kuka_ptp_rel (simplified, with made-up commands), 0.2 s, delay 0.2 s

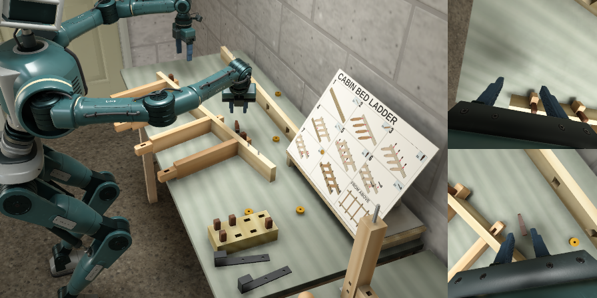R joints 93 26 -90 51 108 -75 -45, 646 -159 98, 14 37 -92, 93 -36 0, 34. L joints 97 36 -91 59 95 -97 -143, 585 292 114, -4 -1 -100, 23 -97 0, 75. Torso joints 269. Base. Camera 122 -1430 964, 28 75 -60, 94 -35 0

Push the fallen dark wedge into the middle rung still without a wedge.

R: PTP_REL {A1 -0.68, A2 -0.26, A3 0.07, A4 -0.50, A5 -0.15, A6 0.30, A7 -0.56}
L: PTP_REL {A1 -0.02, A2 -0.04, A3 0.00, A4 -0.08, A5 0.00, A6 0.00, A7 -0.04}
